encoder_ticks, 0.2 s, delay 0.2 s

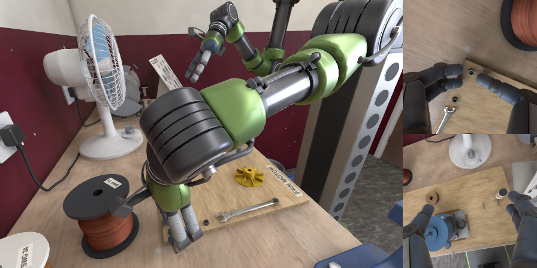R joints -15 3 130 27 -82 113, 546 -66 219, 58 -2 -82, -17 -98 -10, 122, tips 0 -70 145, 12 69 147, -12 69 147. L joints 16 45 36 41 -82 86, 706 323 12, 0 0 -100, 30 -95 0, 19, tips 0 18 129, 12 -18 131, -12 -17 130. Torso joints 703. Base. Camera 721 562 322, -27 -86 -44, -95 32 -3
1872,2079,3523,2353,1114,3332,122,0,-70,145,12,69,147,-12,69,147,2227,2559,2463,2509,1115,3021,19,0,18,129,12,-18,131,-12,-17,130,703,0,0,2048

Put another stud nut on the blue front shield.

1872,2079,3523,2353,1114,3332,121,0,-70,146,12,69,147,-12,70,147,2226,2560,2458,2509,1118,3020,5,0,11,129,12,-9,130,-12,-9,130,703,0,0,2048
